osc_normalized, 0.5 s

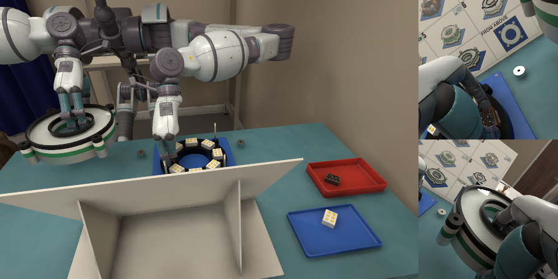R 600 9 138, 15 1 -99, 99 7 16, 48, tips 20 24 153, 33 91 155, 9 92 154. L 669 242 43, 0 -1 -100, -100 -8 0, 16, tips 21 -32 153, 23 -83 154, 9 -54 85. Base. Camera 1206 333 482, -81 5 -59, 7 100 -2

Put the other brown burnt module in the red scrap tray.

[0.000, 0.000, 0.000, 0.000, 0.000, 0.000, 0.45, 0.000, 0.000, 0.000, 0.000, 0.000, 0.000, 0.000, 0.000, 0.000, 0.054, 0.284, 0.380, 0.000, -0.001, 0.015, 0.98, 0.000, 0.000, 0.000, 0.000, 0.000, 0.000, 0.000, 0.000, -0.027, 0.000, 0.000, 0.000]
